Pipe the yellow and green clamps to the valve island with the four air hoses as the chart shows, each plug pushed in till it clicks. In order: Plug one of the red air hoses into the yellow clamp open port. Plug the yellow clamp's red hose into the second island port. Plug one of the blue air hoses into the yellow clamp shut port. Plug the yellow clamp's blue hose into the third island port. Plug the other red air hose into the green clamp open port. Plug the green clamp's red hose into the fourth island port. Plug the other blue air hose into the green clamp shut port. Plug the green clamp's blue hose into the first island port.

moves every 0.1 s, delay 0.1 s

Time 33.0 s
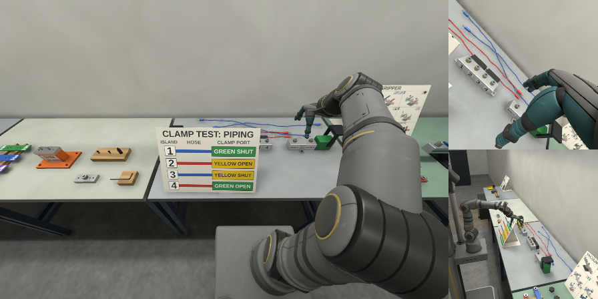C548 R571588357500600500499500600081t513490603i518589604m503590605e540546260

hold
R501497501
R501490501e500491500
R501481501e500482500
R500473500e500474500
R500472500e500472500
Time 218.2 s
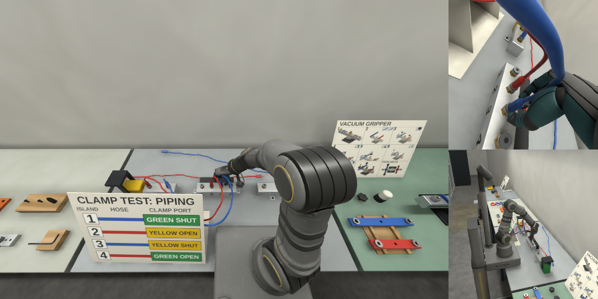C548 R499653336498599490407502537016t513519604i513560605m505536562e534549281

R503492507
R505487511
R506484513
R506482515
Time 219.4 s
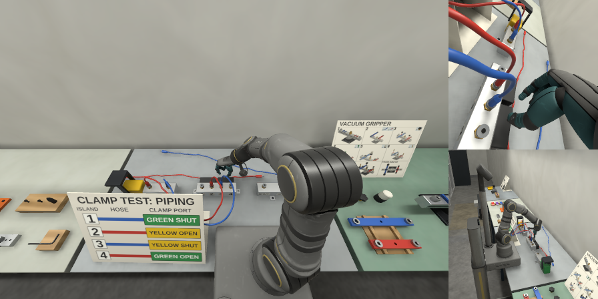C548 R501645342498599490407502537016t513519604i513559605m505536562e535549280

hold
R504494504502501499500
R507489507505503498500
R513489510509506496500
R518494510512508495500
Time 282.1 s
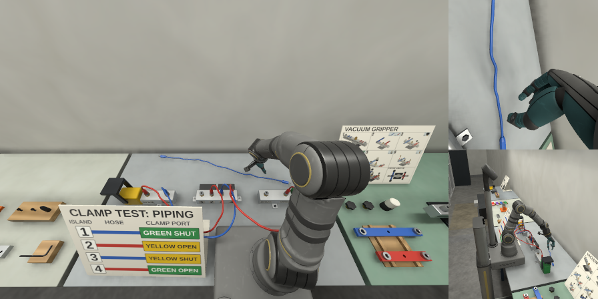C547 R550651352548584474489536593016t512519605i513559606m505536562e542547284

R531508497512515483500
R531508495512515483500
R531509494513515484500
R531511492513514484500
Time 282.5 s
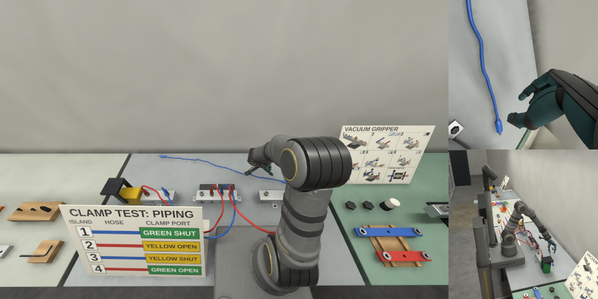C547 R560654351559577474512524596016t512519605i513559606m505536562e539549288

R531513492513512486500
R528514491512510488500
R523515493509507491500
R517515494506505494500
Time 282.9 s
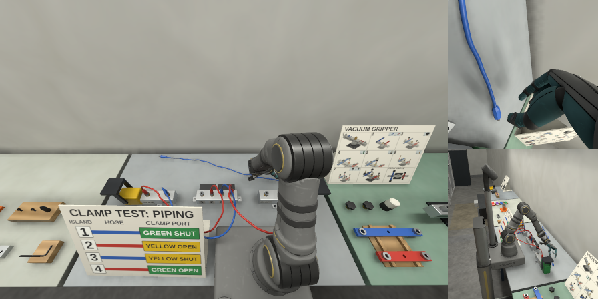C547 R571657348567570475529507596016t512519605i513559606m505536562e537553295

R511512497
hold
hold
hold
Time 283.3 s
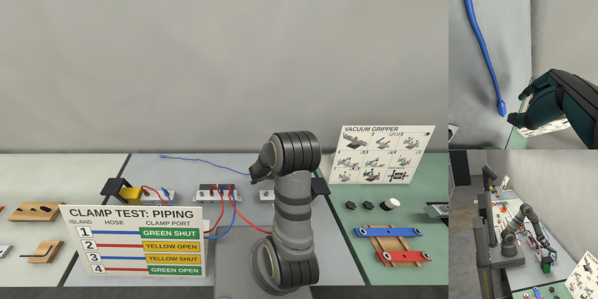C547 R575661347570568476533500594016t512519605i513559606m505536562e536556300

hold
R502507498500501500500t501502500i500498500
R505514496t501507499i501494499m500500499
R506518496500502501500t500503500i499497500m500500501
R506516497t500503499i500497499m499500500
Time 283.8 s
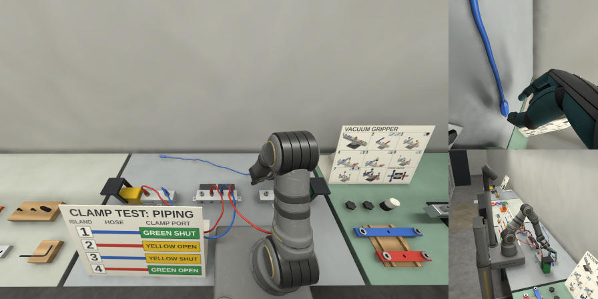C547 R576663346570568475534500594013t513521604i513557605m505536562e536558301

R505512498t500504499i500496499m500500498
R504508499t500501500i500499500m500501500
R502505499t500503500i500496500m500500499
Rm500500498
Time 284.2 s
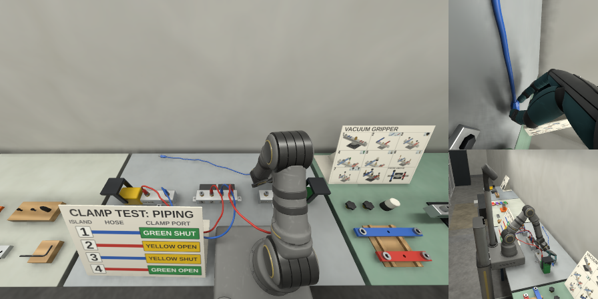C547 R577668345569568474535500594007t513526604i513553605m505537561e537560304

Rt500498501i500502501m500500501
hold
Ri500504500
Ri500501500
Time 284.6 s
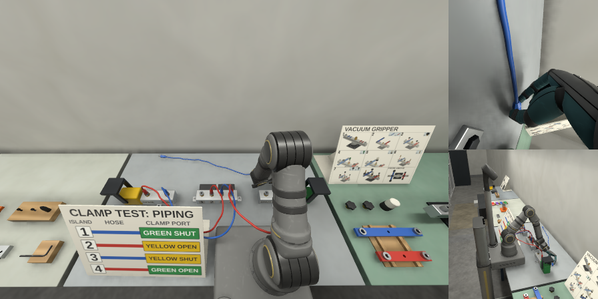C547 R577669345569568475535500594008t513525605i513554606m505537561e537561305

R501500501
R502500501
Rt500506500i500494500
R502500501
Rt500506500i500493500
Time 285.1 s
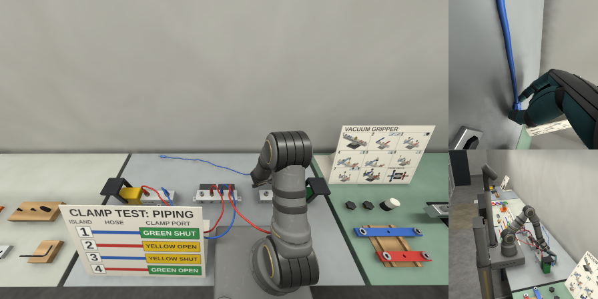C547 R578669346569568475535500594008t513525605i513554606m505537562e537561305

Rt500502499i500497499
Rt501512496i502488496m500500499
Rt502522491i504479490m500500497
Rt503527487i505474486
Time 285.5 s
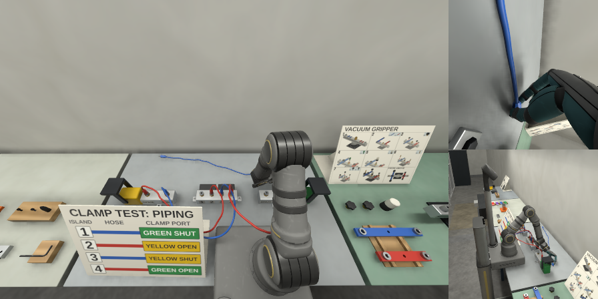C547 R578669346569568475535500594003t513528605i513550606m505537562e537561305

Ri505475487m500500497
Rt503527488m500500497
Rt503526488
Ri505475487m500500497
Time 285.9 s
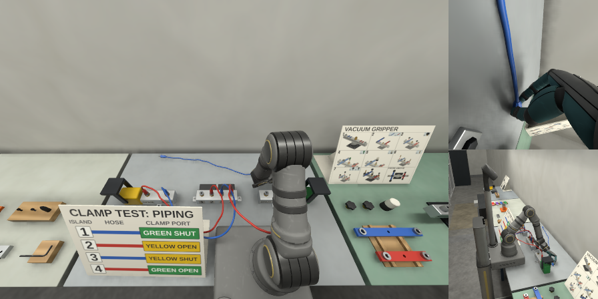C547 R578669346569568475535500594001t513529604i513549605m505537558e537561305

hold
hold
R499490500499499501500m500500498
R496480499498498503500
R490468497494498506500
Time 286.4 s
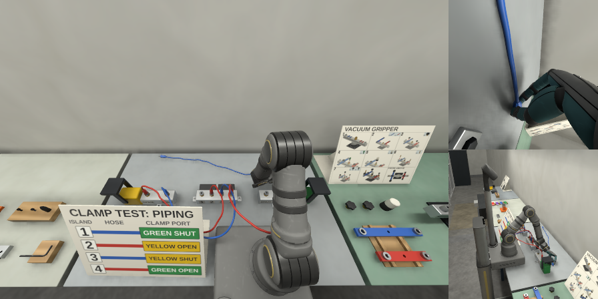C547 R578668346568568474535500594001t513529604i513549605m505537555e537561305

R484462494490497510500m500501498
R479460492487497513500
R475463490485496516500
R474468490485495518500
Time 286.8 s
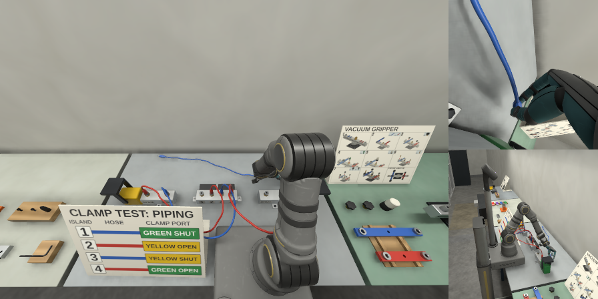C547 R573657344563572470531512594002t512529604i513549605m505538553e539551292

R475473489485493519500
R478477490487492520500
R481480490488492521500
R483483491489492522500
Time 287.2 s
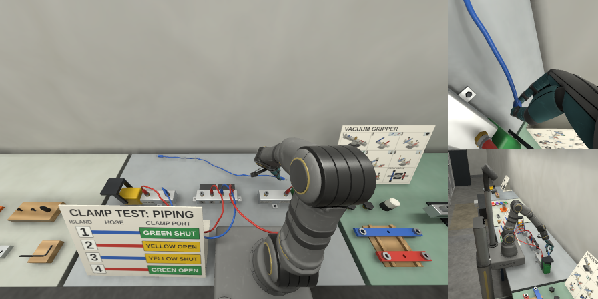C547 R565648340550578462520532592002t512529604i513549605m505538553e540545278

R485484492490491522500
R487486493491491522500
R489488494492490522500
R492490494493490522500
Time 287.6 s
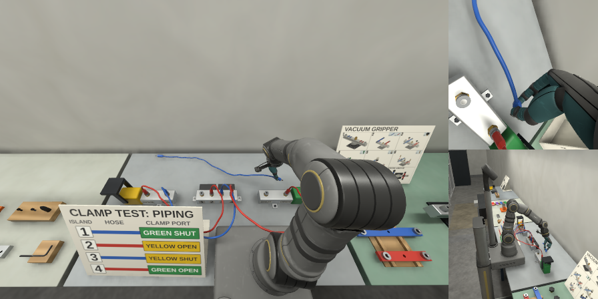C547 R559642337535583457502545589002t512529604i513549605m506538553e541544271

R493491495494490522500
R494491496495490522500
R495492496495489522500
R495493497495489522500
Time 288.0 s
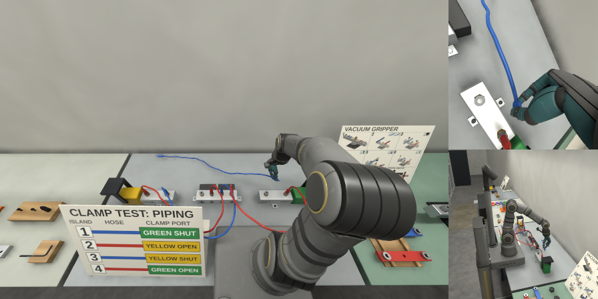C547 R555639335519587454480549585002t512529604i513549605m506538553e542544270

R496494497495489522500
R497495497496489522500t505526488
R497495497496488522500
R498495497497488522500
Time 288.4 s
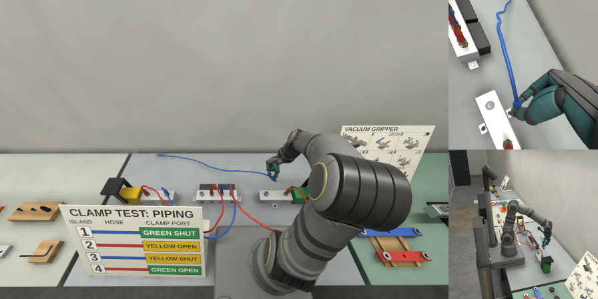C547 R553637333503587451458546578002t513529604i513549605m506538553e545544274

R498496497496488522500
R498497497496489522500
R498498497496489522500
R498498497497489522500t500526488
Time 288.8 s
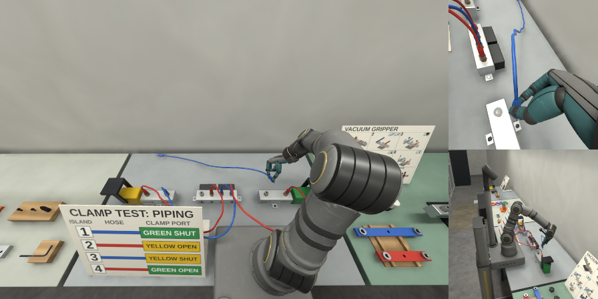C547 R552636332489584447437536569002t516529604i513549605m506538553e549547280

R498499497497488522500
R498500495497488521500
R498502494497488521500
R498503492498489519500
